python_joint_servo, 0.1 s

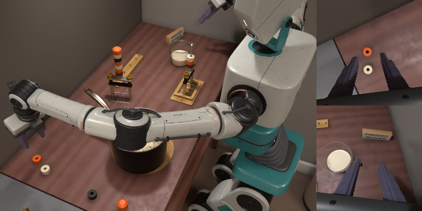R joints 137 83 -110 131 -97 88 57, 432 -362 212, 55 -10 -83, -18 -98 0, 40. L joints 114 54 -120 50 -67 74 -17, 609 522 137, 31 -6 -95, -15 -99 2, 48. Torso joints 326. Base. Camera -90 881 941, 38 -61 -69, -85 -53 0
right.servo_j([2.383, 1.445, -1.917, 2.295, -1.697, 1.538, 1.000])
right.gripper.move(0.040)
left.servo_j([1.985, 0.946, -2.087, 0.879, -1.170, 1.286, -0.291])
left.gripper.move(0.048)
torso.move(0.326)
base.move(0.000, 0.000, 0.000)

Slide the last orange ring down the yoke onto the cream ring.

right.servo_j([2.382, 1.445, -1.918, 2.293, -1.697, 1.538, 0.999])
left.servo_j([1.874, 0.891, -2.122, 0.819, -1.137, 1.164, -0.245])
